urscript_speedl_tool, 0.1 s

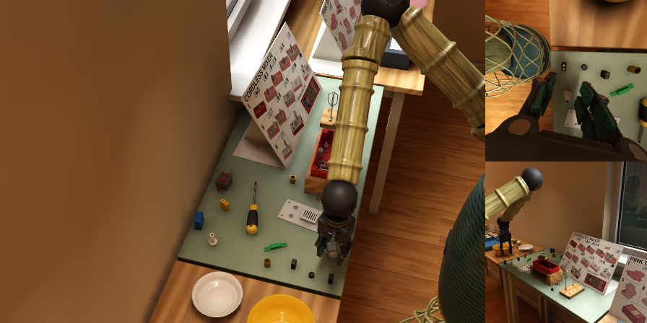R 193 1283 834, 1 100 1, -85 1 53, 45. Base. Camera 1393, -3 74 67, 100 4 0

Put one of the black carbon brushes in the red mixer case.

speedl(in_tool([0.041, -0.012, 0.103, -0.08, -0.01, -0.30]), a=5)
rq_move(153)
set_base([0.000, 0.000, 0.00])
